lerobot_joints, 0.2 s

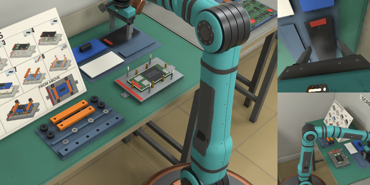R joints 4 4 104 0 72 74, 682 -48 27, 0 0 -100, 98 20 0, 85. Camera -451 742 984, 57 -46 -68, -58 -81 6
{"j1.pos": 4.4, "j2.pos": 3.8, "j3.pos": 103.8, "j4.pos": 0.0, "j5.pos": 72.3, "j6.pos": 74.1, "grip.pos": 77}

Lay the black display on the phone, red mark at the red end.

{"j1.pos": 4.4, "j2.pos": 3.9, "j3.pos": 104.6, "j4.pos": 0.0, "j5.pos": 71.3, "j6.pos": 74.1, "grip.pos": 77}
